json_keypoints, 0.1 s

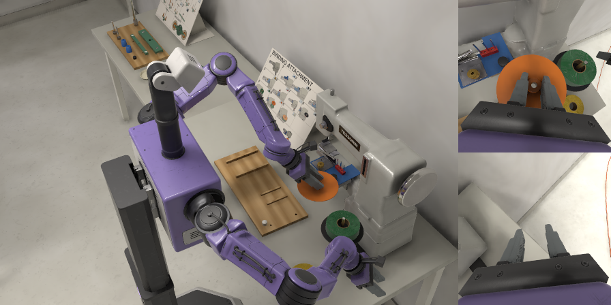R 512 -444 136, 53 -36 -77, -56 -83 0, 41. L 504 -84 275, 58 -35 -74, -52 -86 0, 27. Base. Camera -204 -1096 1627, 26 67 -70, 91 -42 -6
{"right": {"points": [449.1, -401.1, 228.5, 529.7, -418.9, 136.1, 495.2, -469.5, 136.1]}, "left": {"points": [434.7, -42.3, 363.1, 492.1, -104.0, 274.4, 516.3, -63.8, 274.6]}, "base": [0.0, 0.0, 0.000]}

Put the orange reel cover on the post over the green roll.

{"right": {"points": [449.0, -401.1, 228.5, 529.6, -418.8, 136.2, 495.0, -469.5, 136.1]}, "left": {"points": [445.7, -103.5, 373.5, 502.3, -162.9, 285.3, 514.9, -147.3, 285.3]}}
